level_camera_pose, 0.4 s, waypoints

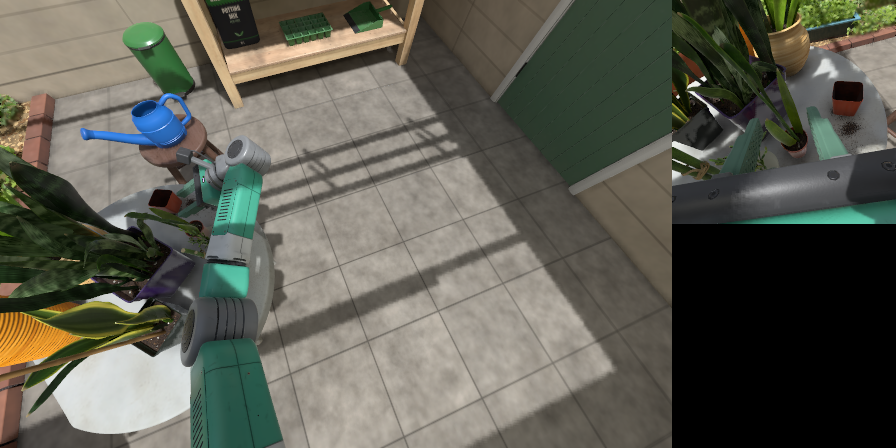R -385 511 255, -85 44 -28, -32 0 95, 50. Camera 1252, 0 93 36, 100 0 0
R404628314415544472468500595050

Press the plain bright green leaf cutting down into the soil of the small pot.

R402630313409530471471505595045
